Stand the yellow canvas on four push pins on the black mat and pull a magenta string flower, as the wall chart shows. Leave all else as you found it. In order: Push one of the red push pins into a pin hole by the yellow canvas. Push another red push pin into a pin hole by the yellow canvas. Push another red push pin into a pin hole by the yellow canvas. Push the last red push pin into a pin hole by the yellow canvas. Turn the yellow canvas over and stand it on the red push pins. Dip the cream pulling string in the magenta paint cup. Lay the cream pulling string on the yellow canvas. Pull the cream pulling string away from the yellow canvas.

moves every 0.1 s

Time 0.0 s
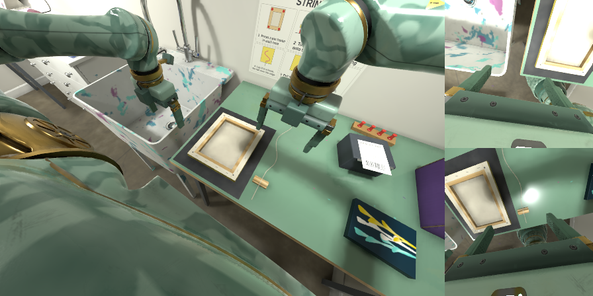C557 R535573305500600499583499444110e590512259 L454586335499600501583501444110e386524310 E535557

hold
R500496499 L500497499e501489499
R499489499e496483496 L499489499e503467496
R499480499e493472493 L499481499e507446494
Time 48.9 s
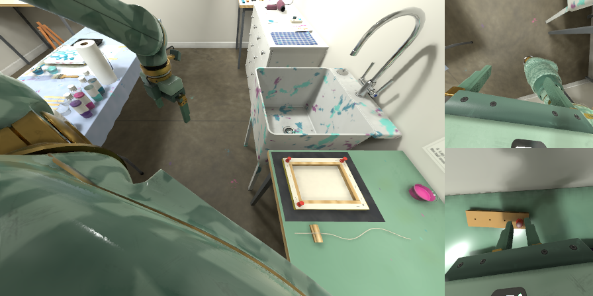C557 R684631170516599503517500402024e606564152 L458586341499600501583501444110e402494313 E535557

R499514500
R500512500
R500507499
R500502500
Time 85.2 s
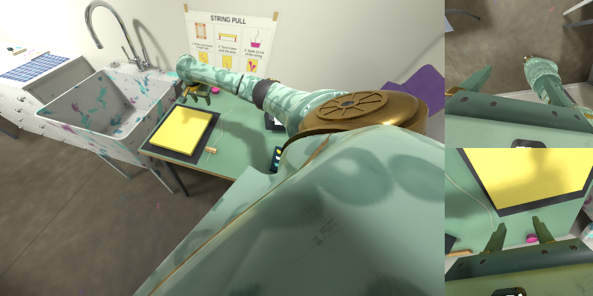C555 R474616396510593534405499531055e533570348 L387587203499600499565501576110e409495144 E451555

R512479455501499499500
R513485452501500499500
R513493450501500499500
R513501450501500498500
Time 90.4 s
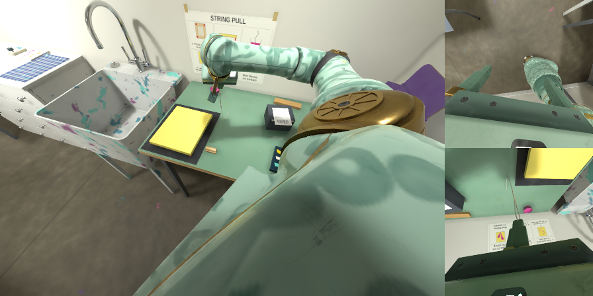C555 R495586382499579562400498500000e568550349 L387587203499600499565501576110e409495145 E451555

R506456530505495500500
R504460533505495499500
R502464535505495499500
R499469538505495500500
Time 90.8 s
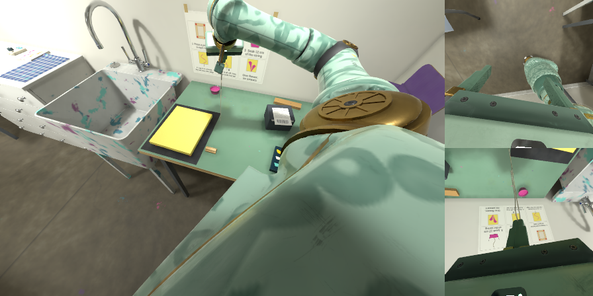C555 R497566398494574567400499491000e569546349 L387587203499600499565501576110e409495145 E451555

R497473541505495500500
R495479544
R493483547
R490488549501501500500
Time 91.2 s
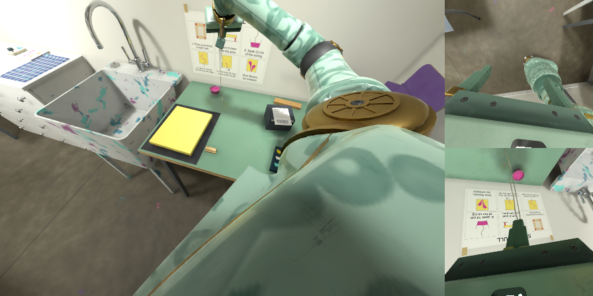C555 R495556417491572569401500487000e560547352 L387587203499600499565501576110e409495145 E451555

R488492550501502500500
R488495549
R488496546502502500500
R489497540502502501500
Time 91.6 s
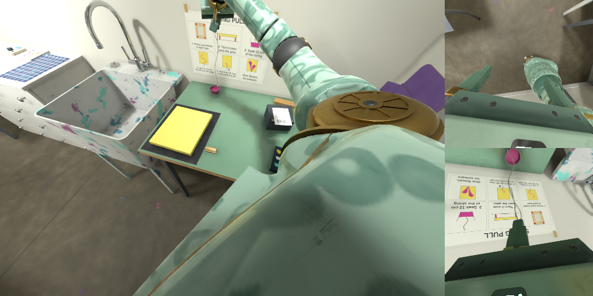C555 R489553438492572569401500489000e541546355 L387587203499600499565501576110e409495144 E451555

R490498535501502501500
R492498530501502500500
R494498524502502500500
R495498517502502500500
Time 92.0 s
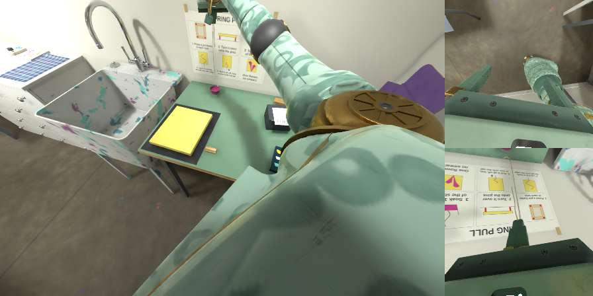C555 R486553451494572569400499492000e526537355 L387587203499600499565501576110e409495145 E451555

R497498512501502500500
R498499507501502499500
hold
R500500501501501500500
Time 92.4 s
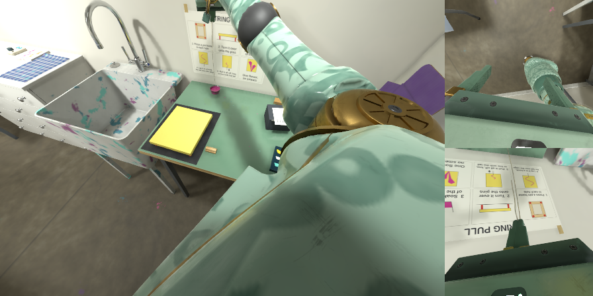C555 R485552455496571570400500494000e518530353 L387587203499600499565501576110e409495145 E451555

hold
hold
hold
hold
